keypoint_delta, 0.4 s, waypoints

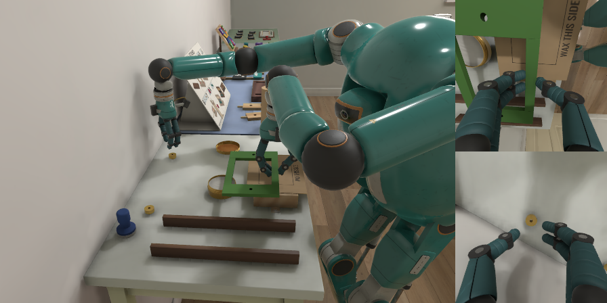R -208 495 993, 0 100 0, 53 0 -85, 36, tips 0 -27 145, 12 26 146, -12 26 146. L 110 462 745, -2 100 0, 99 2 -11, 12, tips 0 15 145, 12 -15 147, -12 -15 147. Base. Camera 563, -1 48 88, 100 3 0

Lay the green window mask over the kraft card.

R500500500498499504502500497t500500500i500499500m500499500 L548502552491500501516501498t500483493i500513495m500512495 B500500500
